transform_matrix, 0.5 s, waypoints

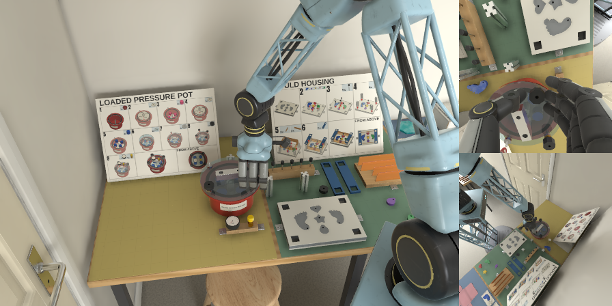R 574 -240 142, -1 1 -100, -41 91 1, 34, tips 0 -30 175, 30 27 178, 0 27 178, -30 28 178. Camera 137 536 974, 43 -64 -64, -85 -53 -4
matrix: -0.913 -0.407 -0.006 0.574 -0.407 0.913 0.006 -0.240 0.004 0.008 -1.000 0.142; gripper: 0.034; thumb: 0.000 -0.030 0.175; index: 0.030 0.027 0.178; middle: 0.000 0.027 0.178; ring: -0.030 0.028 0.178

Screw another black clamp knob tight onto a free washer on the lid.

matrix: -0.923 0.385 -0.008 0.573 0.385 0.923 -0.002 -0.241 0.007 -0.005 -1.000 0.142; gripper: 0.010; thumb: 0.000 -0.008 0.169; index: 0.030 0.015 0.175; middle: 0.000 0.013 0.174; ring: -0.030 0.016 0.175
